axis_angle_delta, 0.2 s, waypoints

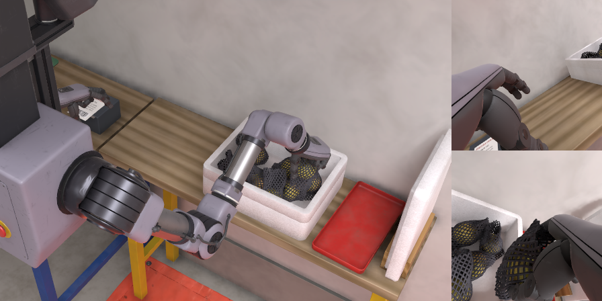R 614 -363 202, 0 0 -100, 91 -42 0, 56, tips 14 9 124, 24 81 125, 5 79 125, -12 43 56, -28 40 50. L 479 241 193, 34 -32 -88, -88 21 -42, 82, tips 15 2 124, 25 -95 126, 5 -95 125, -11 -40 66, -27 -38 59. Base. Camera -523 -771 1376, 63 36 -69, 53 -85 3

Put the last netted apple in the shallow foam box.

right position: 0.0 0.0 0.0; gripper: 4.1; thumb: 0.1 1.6 -0.1; index: -0.1 -0.8 0.0; middle: 0.0 -0.7 -0.1; ring: 0.0 0.0 0.0; little: 0.0 0.0 0.0
left position: 0.0 0.0 0.0; gripper: 8.2; thumb: 0.0 0.0 0.0; index: 0.0 0.0 0.0; ring: 0.0 0.0 0.0; little: 0.0 0.0 0.0
base: -0.4 0.4 0.0
